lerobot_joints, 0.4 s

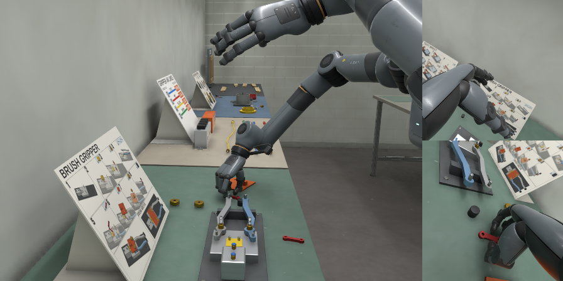R joints 55 82 -106 74 -3 31 75, 536 -437 5, -1 -1 -100, 72 69 -1, 10, tips 17 28 108, 26 64 109, 6 44 75, -13 41 66. L joints 77 57 -33 119 -127 89 -54, 540 2 500, 49 -68 -55, -80 -60 4, 96, tips 17 13 122, 29 -106 123, 6 -107 125, -18 -107 121. Torso joints 683. Base. Camera 599 853 505, 0 -97 -23, -100 0 0
{"right_j1.pos": 55.0, "right_j2.pos": 81.5, "right_j3.pos": -105.5, "right_j4.pos": 73.8, "right_j5.pos": -3.0, "right_j6.pos": 31.0, "right_j7.pos": 75.1, "right_grip.pos": 10, "right_thumb_x.pos": 17.4, "right_thumb_y.pos": 28.0, "right_thumb_z.pos": 107.7, "right_index_x.pos": 25.5, "right_index_y.pos": 64.3, "right_index_z.pos": 108.7, "right_middle_x.pos": 5.6, "right_middle_y.pos": 43.9, "right_middle_z.pos": 75.0, "right_ring_x.pos": -13.1, "right_ring_y.pos": 40.7, "right_ring_z.pos": 66.4, "left_j1.pos": 76.7, "left_j2.pos": 57.1, "left_j3.pos": -33.2, "left_j4.pos": 118.6, "left_j5.pos": -126.9, "left_j6.pos": 88.8, "left_j7.pos": -54.4, "left_grip.pos": 100, "left_thumb_x.pos": 16.8, "left_thumb_y.pos": 12.6, "left_thumb_z.pos": 122.0, "left_index_x.pos": 29.1, "left_index_y.pos": -106.0, "left_index_z.pos": 123.5, "left_middle_x.pos": 5.6, "left_middle_y.pos": -106.9, "left_middle_z.pos": 124.6, "left_ring_x.pos": -18.0, "left_ring_y.pos": -107.0, "left_ring_z.pos": 121.0, "t1.pos": 683.2, "forward.pos": 0.0, "left.pos": 0.0, "turn_left.pos": 0.0}

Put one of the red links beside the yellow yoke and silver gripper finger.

{"right_j1.pos": 54.3, "right_j2.pos": 80.9, "right_j3.pos": -105.1, "right_j4.pos": 73.3, "right_j5.pos": -2.5, "right_j6.pos": 30.7, "right_j7.pos": 74.4, "right_grip.pos": 10, "right_thumb_x.pos": 16.9, "right_thumb_y.pos": 27.6, "right_thumb_z.pos": 107.5, "right_index_x.pos": 25.3, "right_index_y.pos": 64.5, "right_index_z.pos": 108.8, "right_middle_x.pos": 5.6, "right_middle_y.pos": 44.0, "right_middle_z.pos": 74.2, "right_ring_x.pos": -13.1, "right_ring_y.pos": 40.7, "right_ring_z.pos": 66.6, "left_j1.pos": 76.7, "left_j2.pos": 57.1, "left_j3.pos": -33.2, "left_j4.pos": 118.6, "left_j5.pos": -126.9, "left_j6.pos": 88.8, "left_j7.pos": -54.4, "left_grip.pos": 100, "left_thumb_x.pos": 16.8, "left_thumb_y.pos": 12.6, "left_thumb_z.pos": 122.0, "left_index_x.pos": 29.1, "left_index_y.pos": -105.9, "left_index_z.pos": 123.5, "left_middle_x.pos": 5.6, "left_middle_y.pos": -106.9, "left_middle_z.pos": 124.6, "left_ring_x.pos": -18.0, "left_ring_y.pos": -107.0, "left_ring_z.pos": 121.0, "t1.pos": 683.2, "forward.pos": 0.1, "left.pos": 0.0, "turn_left.pos": 0.0}
